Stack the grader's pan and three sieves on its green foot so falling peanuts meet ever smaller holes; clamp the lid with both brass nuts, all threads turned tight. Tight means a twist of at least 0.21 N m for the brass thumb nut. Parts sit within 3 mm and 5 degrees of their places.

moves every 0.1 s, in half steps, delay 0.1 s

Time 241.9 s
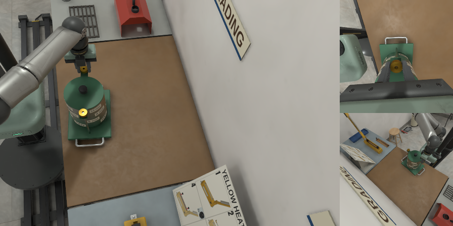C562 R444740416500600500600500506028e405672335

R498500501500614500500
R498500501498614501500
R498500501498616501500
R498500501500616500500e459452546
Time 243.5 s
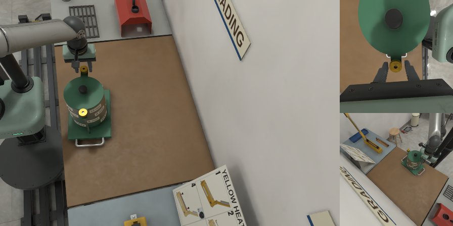C562 R444740416500600500403500477041e385648355

R500500500501392502500e545544446
R500500500500386500500
R500502500500384500500
R500502500500384500500e546556456
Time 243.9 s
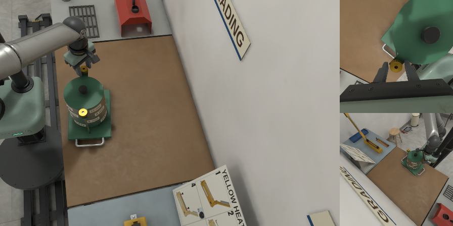C562 R444740416500600500451500413041e393657345

R500500500500386500500
R500500500500386500500e543560466
R500500500500384500500
R502502499500386500500
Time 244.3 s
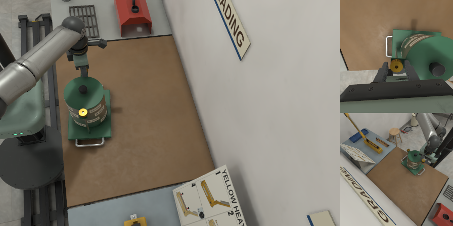C562 R444740416500600500537500407041e403670336

R501502502500386500500e538560482
R498500501500384500500
R500500500500386500500e534558488
R498500501500386500500
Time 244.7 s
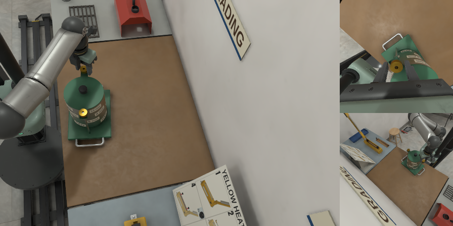C562 R444740416500600500595500470041e411683331

R500502500500384500500e531556498
R500500500500384500500
R500500500500386500500e513524502
R500500500498386501500
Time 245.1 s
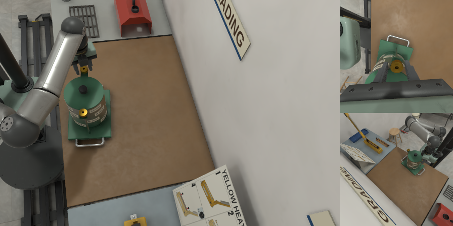C562 R444740416500600501583500555041e418695330

R500502500498384501500e503504501
R503502501500386500500e498496501
R498498501500388500500e500500500
R500500500500400500500e502504499
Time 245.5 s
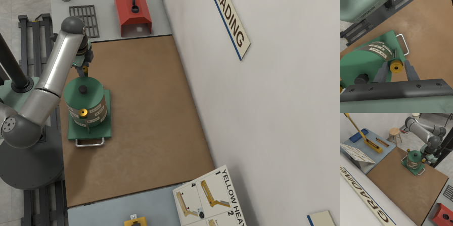C562 R444740416500600500511500599041e419696330

R500500500500418500500e497494499
R500500500500452500500
R500500500
R500500500500498500500
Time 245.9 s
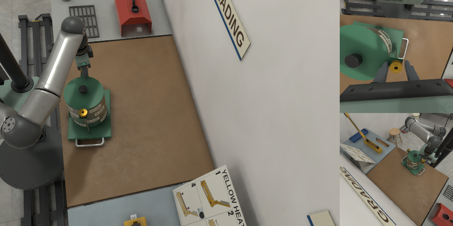C562 R444740416500600500462500592041e419696330

hold
R500500500500506500460
R502500499500536500500
R502500499500568500500
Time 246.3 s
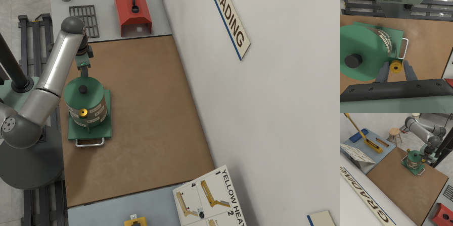C562 R444740416500600500467500594029e419696330

R500500500500592500500
R500500500500608500500e472450506
R500500500500614500500
R500500500500616500500
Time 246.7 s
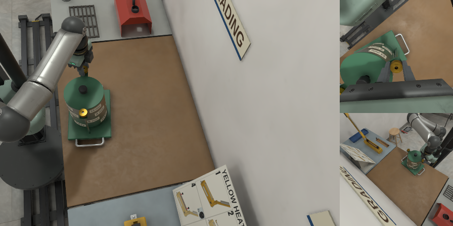C562 R444740416500600500539500592029e413686331

R500500500500616500500e467444514
R500500500500616500500
R500500500500614500500
R500500500500614500500
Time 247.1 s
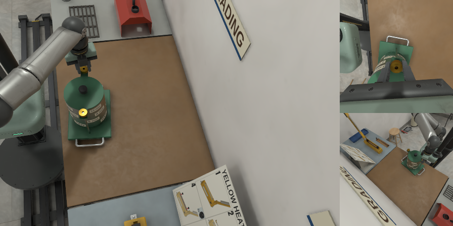C562 R444740416500600500596500528029e406674334

R499500498500614500500
R499500498500616500500
R499500498498616501500e459450540
R497500499498616501500
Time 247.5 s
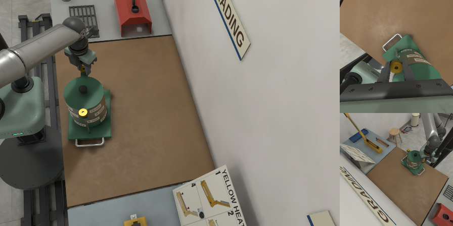C562 R444740416500600500582500443029e396660342

R497500499498614501500
R497500499498614501500
R498500501500614500500e467468546
R498500501500614500500e486486520
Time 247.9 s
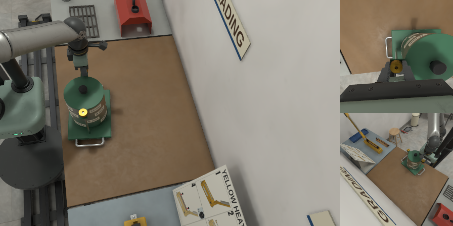C562 R444740416500600500507500400029e387650352

R498500501500614500500e501500502
R498500501500616500500e502500499
R498500501500616500500e500500500
R498500501501612502500e501500502
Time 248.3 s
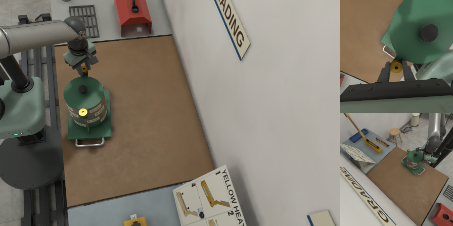C562 R444740416500600500427500431029e385648355

R498500501500600500500e496496508
R498500501500576500512e502502499
R498500501500514500500
R498500501500452500500e525524468
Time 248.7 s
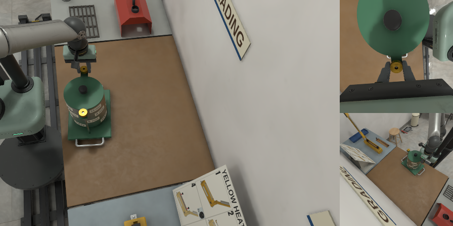C562 R444740416500600500401500488040e385648355

R500500500500416500500
R502500499501398502500
R501500502500392500500
R500502500500392500500e543550455
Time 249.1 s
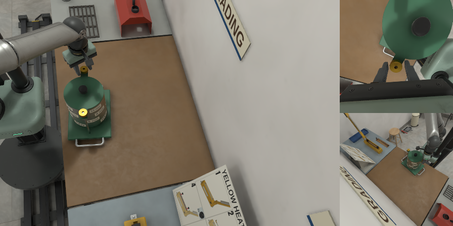C562 R444740416500600500429500429041e392655347

R499500498500392500500
R502500499500394500500
R501500502500394500500e542556468
R500502500500392500500
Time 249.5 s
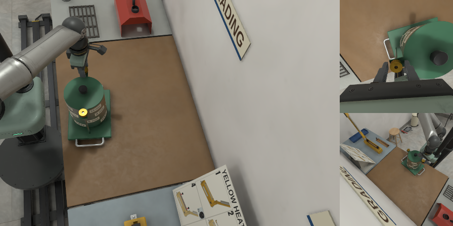C562 R444740416500600500504500400041e400666338

R500502500500392500500e539558478
R498500501500392500500
R500500500500392500500e533554486
R500500500500394500500
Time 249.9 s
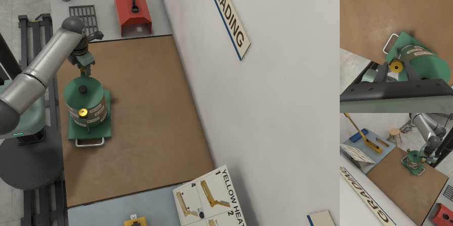C562 R444740416500600500577500436041e409679332

R501502502500394500500e531554493
R500502500500394500500
R500500500500406500500e525546498
R500500500500424500500
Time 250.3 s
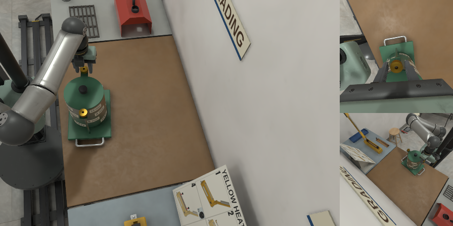C562 R444740416500600500599500512041e416690330

R500500500498456501500
R500500500
hold
hold
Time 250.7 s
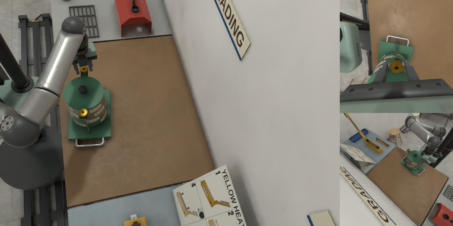C562 R444740416500600500592500538041e418695330

R500500500500532500460e493490498
R500500500500566500500
R500500500500586500500e479462501
R500500500500598500500
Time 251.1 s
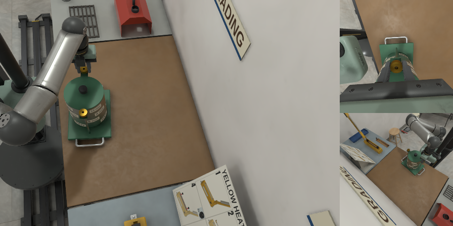C562 R444740416500600500600500506029e416692331

R500498500500604500500e472450506
R500500500500606500500
R500500500500604500500e468448511
R500500500500604500500e469450513
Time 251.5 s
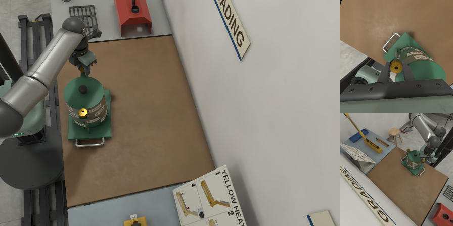C562 R444740416500600500574500433028e410681332

R500500500500606500500
R500500500500606500500e463446522
R500500500500608500500
R500500500500602500500e463450528
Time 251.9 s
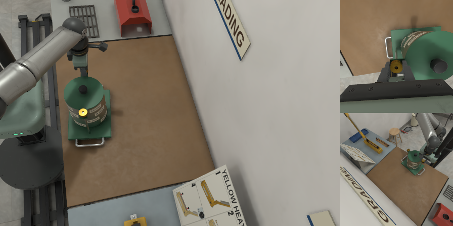C562 R444740416500600500504500400029e403670336

R498498501497578499500
R500498500500552500500
R500498500500538500500
R502498499500538500500e487486511
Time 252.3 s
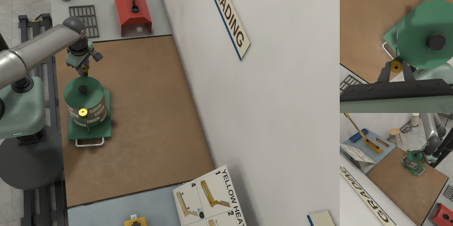C562 R444740416500600500454500411028e397661341

R500500500500498500500
hold
hold
hold
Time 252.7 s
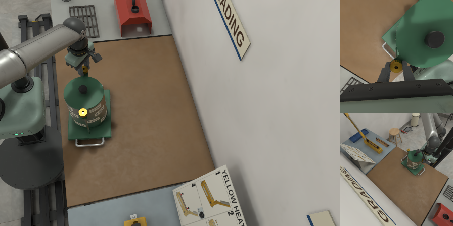C562 R444740416500600500451500413028e396661342

R500500500500498500500
R500500500500498500518
hold
hold
hold
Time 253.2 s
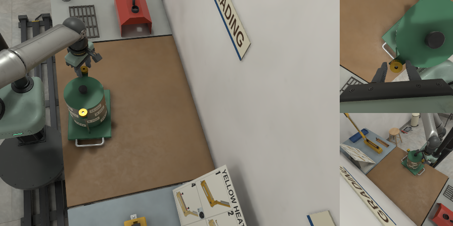C562 R444740416500600500452500412046e396661342

R500498500
R500482500500498500500
R501462496500496500504
R502462470500470500500
R508474440500438500500
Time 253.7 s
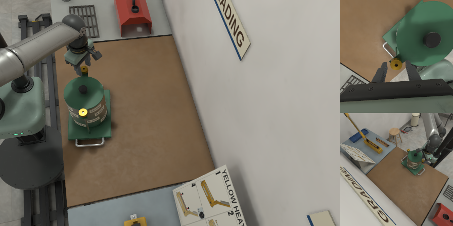C562 R444736416500600500454500411050e395660341

R511484424500420500500
R511490424500412500500e503558425
R509494425498412501500e504564428
R510494426498412501500e501562436
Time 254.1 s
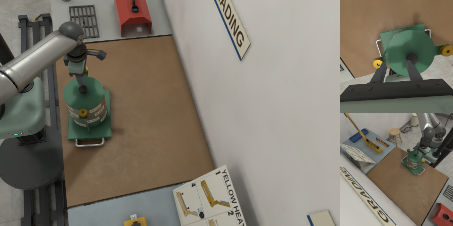C562 R446732401500600500509500400050e394669326

R510492426500410500500e496560442
R510494426500410500500e496560446
R509494425498412501500e493560451
R511496424498412501500e480536462
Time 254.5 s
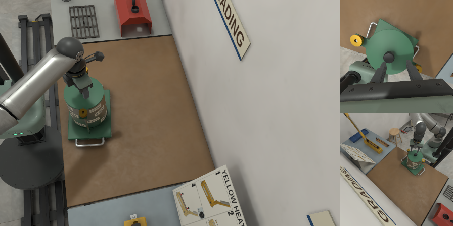C562 R448730384500600500570500428050e393683313

R510516433498424501500e475528466
R507540447500442500500
R506550468500466500500
R500544487
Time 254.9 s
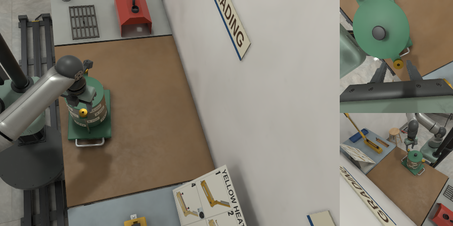C562 R449734369500600500597500478050e389692304

R498526501498498501500
R500510500
hold
hold
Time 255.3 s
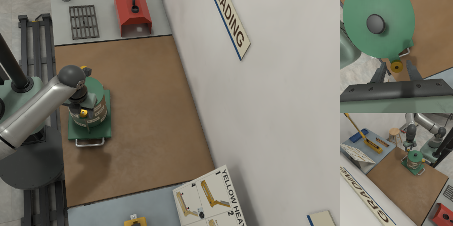C562 R450740368500600499599500483050e389695303

R500500500500532500460
R500500500500566500460e487474507
R500498500500586500462
R498498501502598499500e479456514
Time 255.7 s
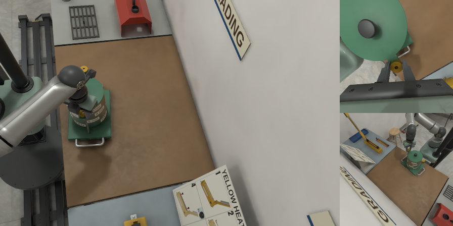C562 R450740367500600499591500459029e387692304

R500498500500606500500
R500498500500606500500e478448521
R501498502500606500500
R500498500500602500500e478450527
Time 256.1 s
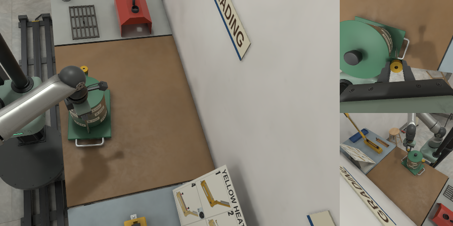C562 R449740368499600500537500407028e382682307

R500498500500578500500
R500498500500552500500
R500500500500490500500
hold
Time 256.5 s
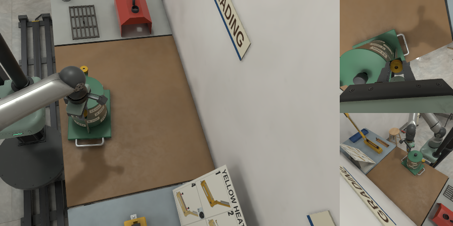C562 R450740368499600501481501402029e379674312

hold
hold
hold
R500500500500528500500e496490506
